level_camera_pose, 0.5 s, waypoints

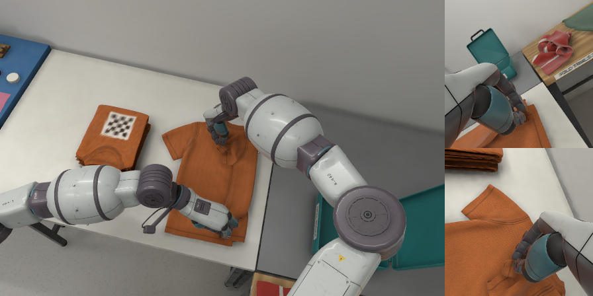R 64 947 539, 21 92 -32, -51 39 77, 0, tips 20 54 151, 29 70 155, 5 66 153. L 62 942 243, 31 95 -7, -93 32 21, 0, tips 21 -53 151, 30 -70 154, 6 -66 152. Base. Camera 986, 6 88 47, 100 -7 0
R516737385521592468449539577000t500500500i500500500m500500500 L515736311531595493407532521000t500500500i500500500m500500500 B500500500

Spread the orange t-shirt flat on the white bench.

R516737385521592468449538577007t501489502i500501499m501506501 L515736311531595493407532521007t500508502i500498501m500494502
